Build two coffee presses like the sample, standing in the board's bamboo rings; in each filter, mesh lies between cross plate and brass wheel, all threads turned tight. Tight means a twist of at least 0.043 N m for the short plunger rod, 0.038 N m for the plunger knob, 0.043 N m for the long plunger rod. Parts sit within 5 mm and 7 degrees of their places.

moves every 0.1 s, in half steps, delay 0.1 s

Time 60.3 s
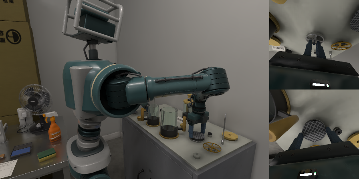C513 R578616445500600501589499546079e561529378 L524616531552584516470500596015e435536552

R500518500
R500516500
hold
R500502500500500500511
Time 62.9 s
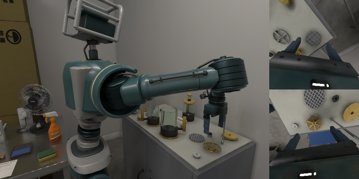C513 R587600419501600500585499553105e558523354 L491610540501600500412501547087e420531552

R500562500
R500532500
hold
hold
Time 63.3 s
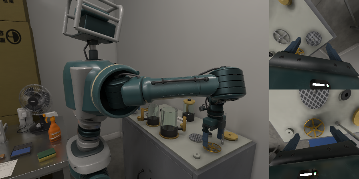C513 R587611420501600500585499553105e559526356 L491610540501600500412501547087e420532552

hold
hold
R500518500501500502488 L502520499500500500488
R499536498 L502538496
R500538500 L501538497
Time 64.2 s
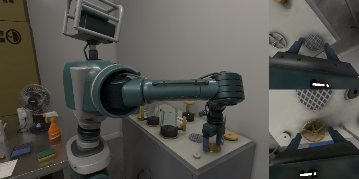C513 R587618420500600501585500553093e559530357 L492617540502600500412501547075e423533552

hold
R500500500500500500460 L500500500501500502482
R500500500500500500460
R500500500500500500460
R500500500500500500460
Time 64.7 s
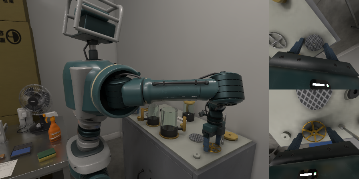C513 R587618420500600501585500553081e559530357 L492618540501600501412500547063e424533552

R500500500500500500490
R500500500500500500490
R500500500500500500490
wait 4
R500472500 L502468499e492484498
R500440500 L506440498
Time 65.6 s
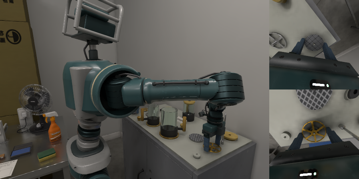C513 R587616420500600501585500553080e559529356 L492615540501600501412500547062e423532552

R500412500 L522432493
R498398501e490452485 L542442487
R499398503 L567460482
R498406508 L586476475
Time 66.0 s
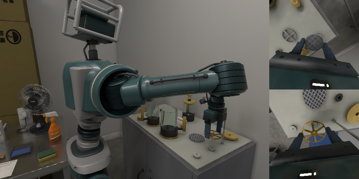C513 R587596420500600501585499553080e557520353 L501603537501600501412500547062e430528552

R493430522 L591488471
R488456537 L590498473
R482492553 L570516478
R477520567 L548536485
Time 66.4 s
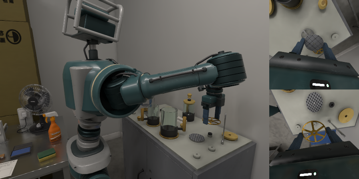C513 R584586427500600501585500553080e557516357 L519602531500600500412500547062e449527549

R474546574e512510566 L524550494
R476562573 L511552498
R479580559 L503534501
R485588543
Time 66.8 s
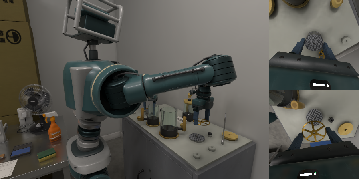C513 R579599442500600500585500553080e560521372 L522612531501600500412500547062e454531548

R493582522
R497564507
R498536501
L499500498
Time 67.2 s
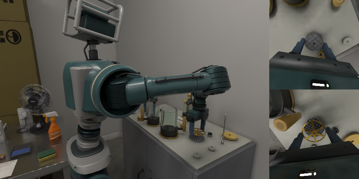C513 R578613445500600501585500553080e561528377 L522612530501600500412500547062e454531548

hold
hold
hold
R503506501 L500506500
R504514502 L500514500
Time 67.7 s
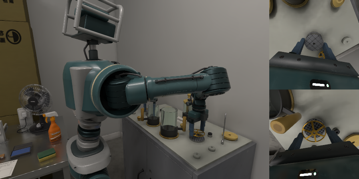C513 R578613445500600501585500553080e561528377 L522612530501600500412500547062e454531548

R503516501 L500516500
R500512500 L500512500
R500506500 L500506500
hold
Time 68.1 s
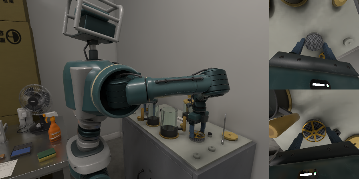C513 R578616445500600501585500553080e561530378 L522615530501600500412500547062e455533548

L500502500
hold
hold
R500500500
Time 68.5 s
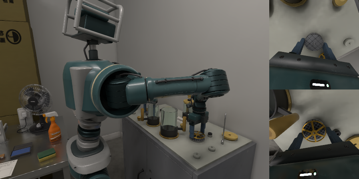C513 R578616445500600501585500553080e561530378 L522615530501600500412500547062e455533548

R500502500
R500506500 L500504500
R500510500 L500510500e502496499
R500512500 L500514500
R500512500 L500512500
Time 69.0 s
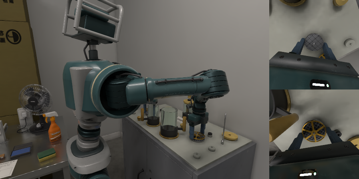C513 R578618445500600501585500553080e561531378 L522617530501600500412501547062e455533547

R500508500 L500508500
R500502500500500500510 L500504500500500500510
R500502500
hold
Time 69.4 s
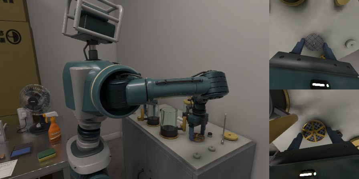C513 R578619445500600501585500553090e561532379 L522618530501600500412501547071e456533547

hold
hold
hold
R502468499e499478491 L500472500
R502434499e497458485 L500444500
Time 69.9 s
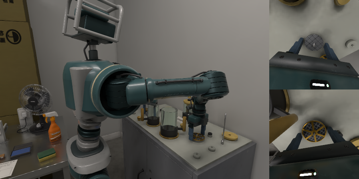C513 R578617445500600501585500553090e561530378 L522616530501600500412500547072e455532547

R509406496e496450483 L497438507
R516400492500498500500e494452476 L493452514500498500500
R529402486500494500500e494458476 L491474530499490498500
R536414481500486500460e494468480 L486496545500482500515
